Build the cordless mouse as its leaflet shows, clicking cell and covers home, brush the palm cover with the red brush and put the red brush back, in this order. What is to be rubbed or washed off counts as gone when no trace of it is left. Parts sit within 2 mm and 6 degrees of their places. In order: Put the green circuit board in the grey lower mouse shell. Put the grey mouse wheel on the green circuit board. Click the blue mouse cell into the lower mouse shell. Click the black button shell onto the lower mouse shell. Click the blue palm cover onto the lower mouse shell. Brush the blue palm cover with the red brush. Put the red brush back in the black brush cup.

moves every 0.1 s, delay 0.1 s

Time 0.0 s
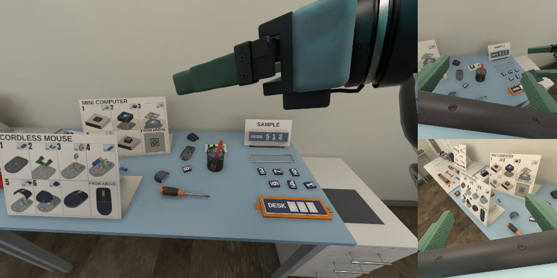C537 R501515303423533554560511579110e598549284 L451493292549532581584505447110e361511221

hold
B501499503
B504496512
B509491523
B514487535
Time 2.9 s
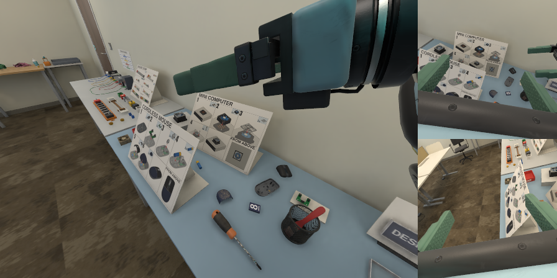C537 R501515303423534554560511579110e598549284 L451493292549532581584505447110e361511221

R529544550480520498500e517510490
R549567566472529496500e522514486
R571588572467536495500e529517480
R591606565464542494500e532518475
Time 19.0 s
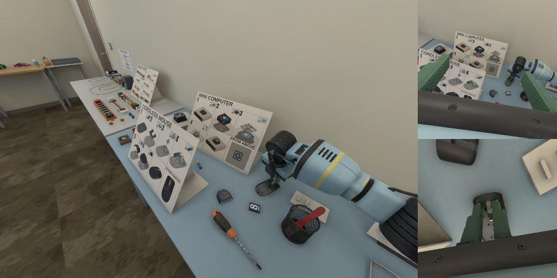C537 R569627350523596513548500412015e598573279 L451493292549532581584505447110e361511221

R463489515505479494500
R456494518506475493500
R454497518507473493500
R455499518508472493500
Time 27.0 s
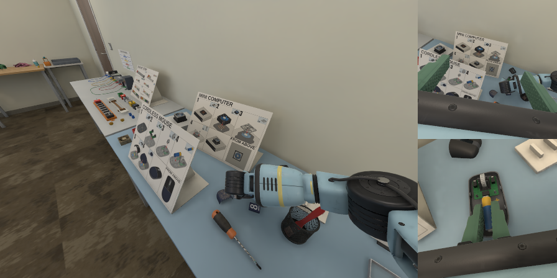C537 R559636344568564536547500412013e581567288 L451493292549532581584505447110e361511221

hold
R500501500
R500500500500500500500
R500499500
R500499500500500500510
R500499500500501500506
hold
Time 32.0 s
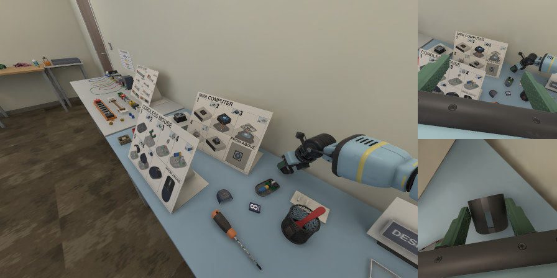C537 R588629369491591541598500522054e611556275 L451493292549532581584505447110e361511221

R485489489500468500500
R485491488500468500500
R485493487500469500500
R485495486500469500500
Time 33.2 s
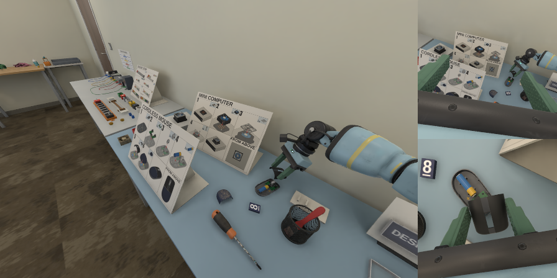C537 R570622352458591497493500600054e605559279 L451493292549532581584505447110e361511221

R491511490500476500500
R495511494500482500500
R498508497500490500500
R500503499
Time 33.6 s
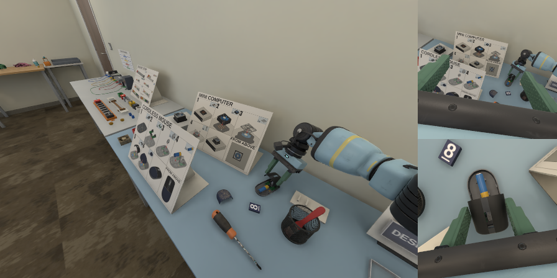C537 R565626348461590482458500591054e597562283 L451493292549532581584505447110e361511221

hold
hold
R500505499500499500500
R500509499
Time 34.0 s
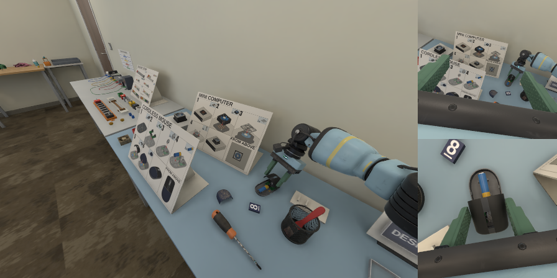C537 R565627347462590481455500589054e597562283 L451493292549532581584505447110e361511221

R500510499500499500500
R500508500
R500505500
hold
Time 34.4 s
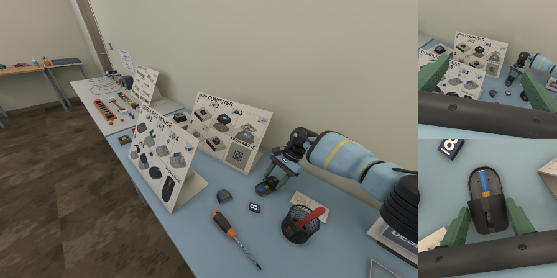C537 R565631347462590480454500589055e595564283 L451493292549532581584505447110e361511221

hold
R501501500
R501502500500501500500
R500504500
R500504501
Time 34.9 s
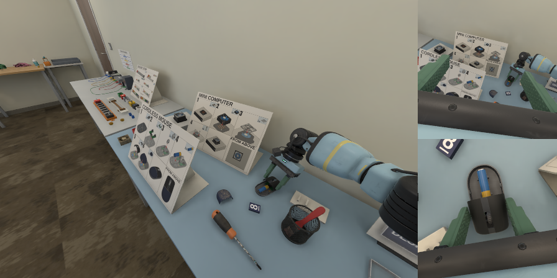C537 R566632347462590481454500589055e595565283 L451493292549532581584505447110e361511221

R500504501
R499504500
R499504500
R500504500
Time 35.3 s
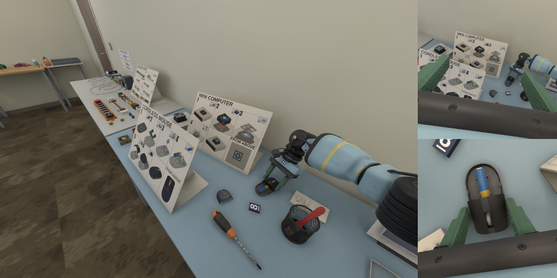C537 R565634347462590481455500589056e594566283 L451493292549532581584505447110e361511221

R500504500
R500505500
R500506500
R500507500
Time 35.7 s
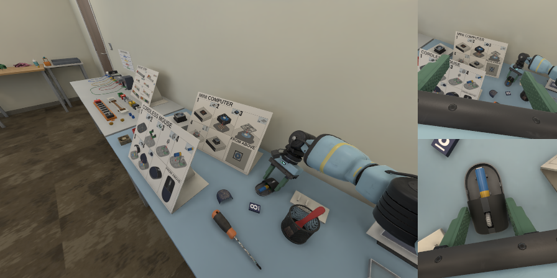C537 R566635347462590480454500589056e593566284 L451493292549532581584505447110e361511222

R500508500
hold
R500508500
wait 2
R500504500500501500500
R500500500
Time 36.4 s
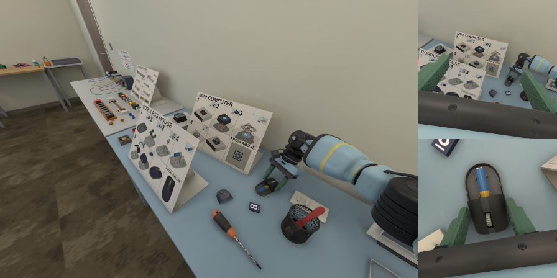C537 R566635347461590480455500589056e593567284 L451493292549532581584505447110e361511222

hold
R500499500500500500517
hold
hold
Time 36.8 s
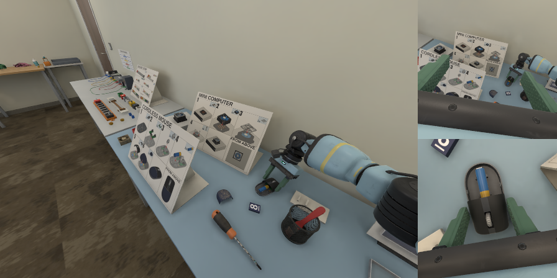C537 R565634347461590480455500589072e594566284 L451493292549532581584505447110e361511221

hold
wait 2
R500491500
R498482500500503500506
R490477498500511501500
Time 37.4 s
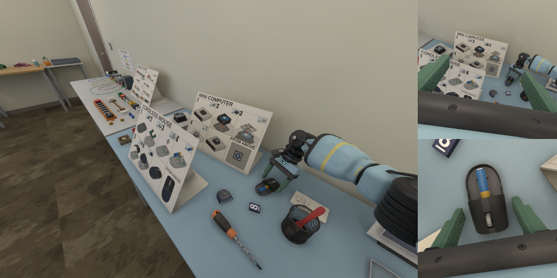C537 R565632347461590481455500590073e596564283 L451493292549532581584505447110e361511221

R481478495499519502500
R472482493499525503500e528490486
R466486492499528504500
R466492492499530504500
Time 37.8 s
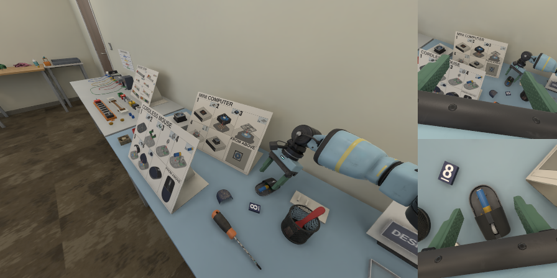C537 R558624346456589490479500598079e605561279 L451493292549532581584505447110e361511221

R468495493500530503500
R468497493500530503500
R469498493500529504500
R471500493501528504500
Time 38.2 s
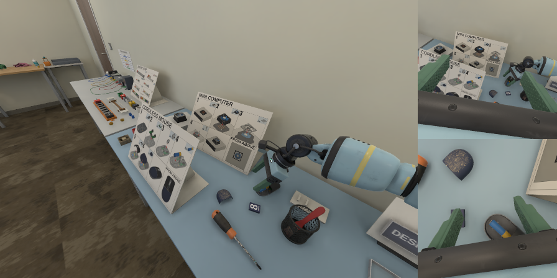C537 R542621342453587514528500596079e613558274 L451493292549532581584505447110e361511221

R474500494501526503500
R475502494501525502500
R474504494501525502500e491511506
R473505493501526502500e488525505
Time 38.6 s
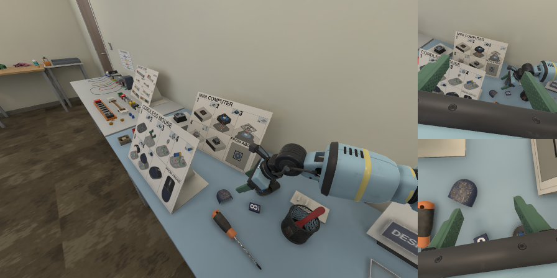C537 R530622340459585533562499578079e611557275 L451493292549532581584505447110e361511221

R472508493501528502500e481527508
R472510494502527502500
R478515495502522502500
R486514497502516501500
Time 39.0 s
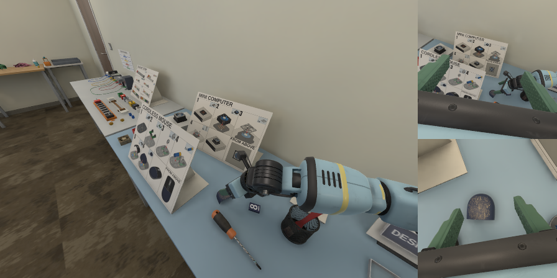C537 R518626336473583548587500549079e601568279 L451493292549532581584505447110e361511221

R495508499501509500500
hold
R500500500
hold
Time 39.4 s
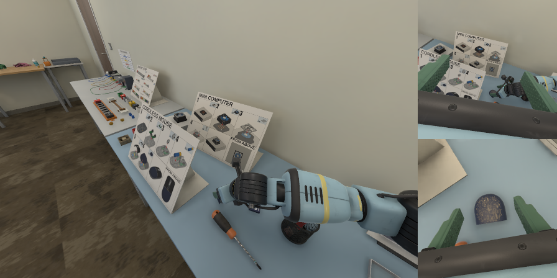C537 R516629336478582552592500539079e599571280 L451493292549532581584505447110e361511221

hold
R500508499500501500500
R500514499501502501500
R499516499
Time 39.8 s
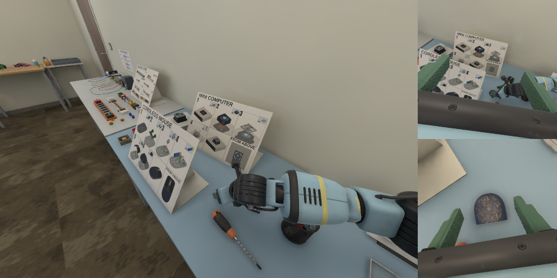C537 R516632336478582553593500538079e598573279 L451493292549532581584505447110e361511221

R500514500500501500500
R500513500
R500510500e498503500
R500506500e499500501
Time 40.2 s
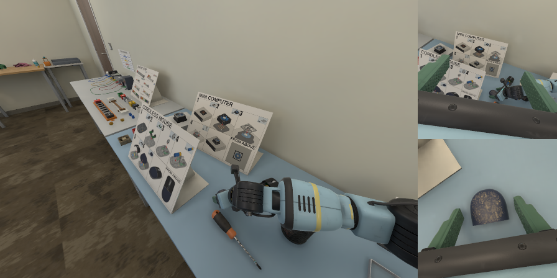C537 R516637336479582553593500537079e597576279 L451493292549532581584505447110e361511221

hold
hold
R500499500500500500474
hold
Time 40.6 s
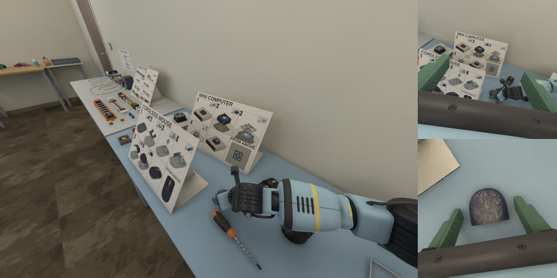C537 R516638336479582553593500537079e597576279 L451493292549532581584505447110e361511221

R500500500
hold
hold
hold
R500491500500499500497
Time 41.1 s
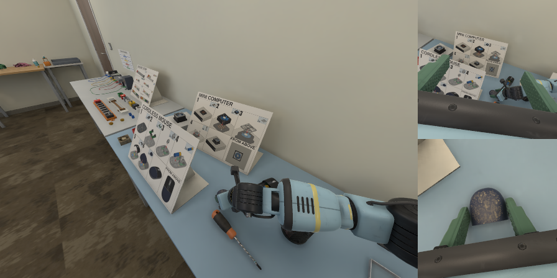C537 R516637336479582553593500537056e597576279 L451493292549532581584505447110e361511221

R501482500500497500497
R506477502500489500500
R512478503500481500500
R518481504500474500500
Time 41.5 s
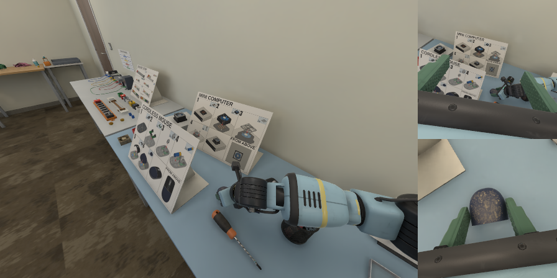C537 R517631336475582552590500544056e600572279 L451493292549532581584505447110e361511221

R522486504500471500500e525467491
R523489505500473500500e519470493
R521491506500476500500
R520495504500476500500
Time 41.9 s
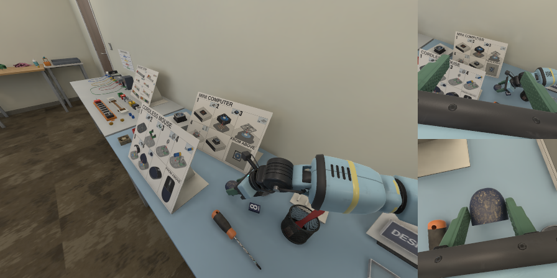C537 R525625338457582538566500575056e610559275 L451493292549532581584505447110e361511221

R520496504500476500500
R519497503500476500500
R521498504500474500500
R524499504500471500500
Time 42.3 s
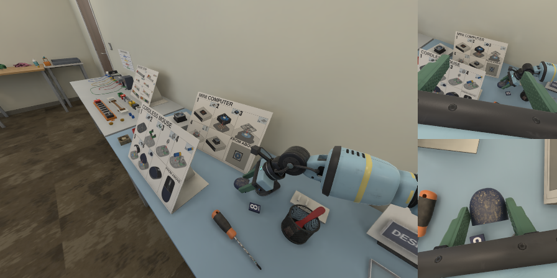C537 R534622339447582521536500593056e613559273 L451493292549532581584505447110e361511221

R527500504500469500500
R528502504501469500500
R529505504501470500500
R530508505500471499500
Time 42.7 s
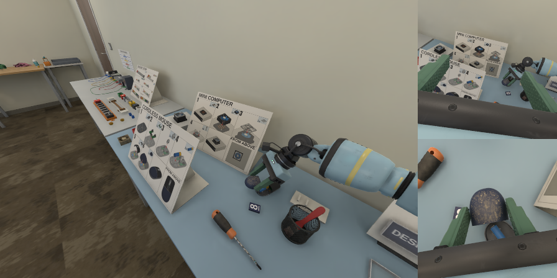C537 R547623341443582493487500599056e607564277 L451493292549532581584505447110e361511221

R524512504500475499500
R516515502501481499500
R509512501501489499500
R503505500500496499500
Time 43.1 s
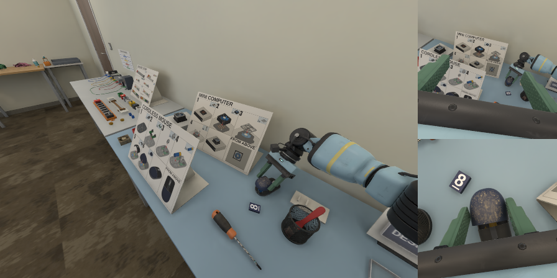C537 R556628343448582475456500590056e596566282 L451493292549532581584505447110e361511221

R500501500500499499497
hold
hold
hold
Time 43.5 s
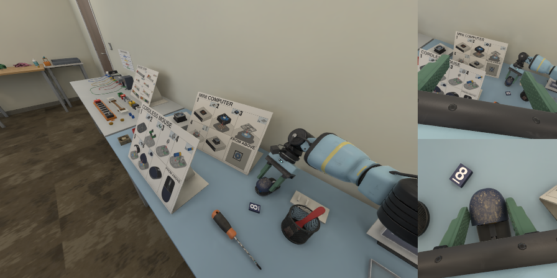C537 R557628343449582474455500589056e595566283 L451493292549532581584505447110e361511221

R501507500500500500505
R501513500
R500511500
hold
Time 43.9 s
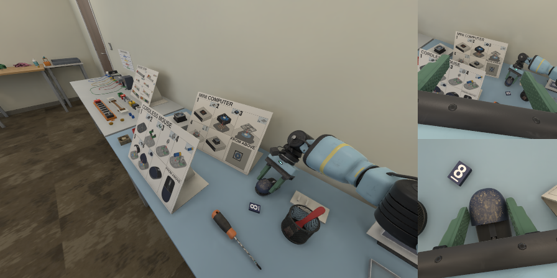C537 R557631343449582473454501589057e594568283 L451493292549532581584505447110e361511221

hold
hold
R500500501
R501500502
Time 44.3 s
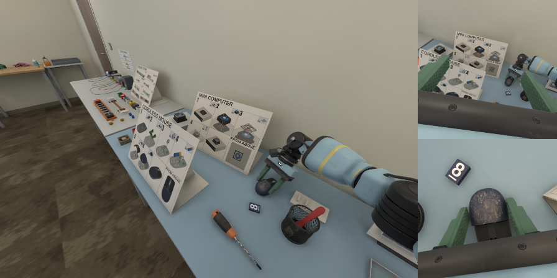C537 R557632343449582474455500589057e594568283 L451493292549532581584505447110e361511221

hold
R501500500501500500500
R500500500
hold
